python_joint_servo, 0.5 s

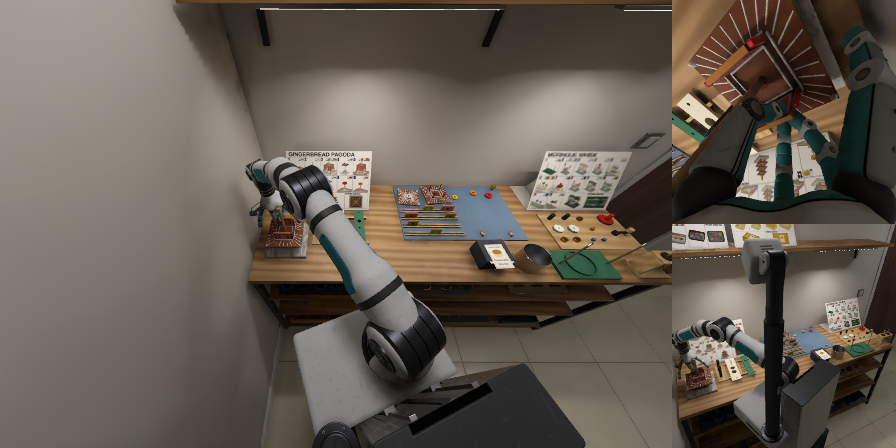R joints -16 64 57 -5 68 38, 704 170 986, -12 -11 -99, 94 -34 -8, 4, tips 0 -9 146, 89 -29 145, 6 8 146, -6 8 147, -89 -29 145. Torso joints 821. Base. Camera 15 162 1761, 58 -22 -79, -35 -94 0
arm.servo_j([-0.285, 1.112, 0.995, -0.080, 1.185, 0.660])
arm.gripper.move(0.004)
arm.move_thumb(0.000, -0.009, 0.146)
arm.move_index(0.089, -0.029, 0.145)
arm.move_middle(0.006, 0.008, 0.146)
arm.move_ring(-0.006, 0.008, 0.147)
arm.move_little(-0.089, -0.029, 0.145)
torso.move(0.821)
base.move(0.000, 0.000, 0.000)

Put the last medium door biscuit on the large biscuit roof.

arm.servo_j([-0.282, 1.121, 0.995, -0.073, 1.172, 0.655])
arm.gripper.move(0.000)
arm.move_thumb(0.000, 0.009, 0.133)
arm.move_index(0.089, -0.028, 0.145)
arm.move_middle(-0.003, -0.004, 0.137)
arm.move_ring(0.006, -0.009, 0.133)
arm.move_little(-0.090, -0.029, 0.145)
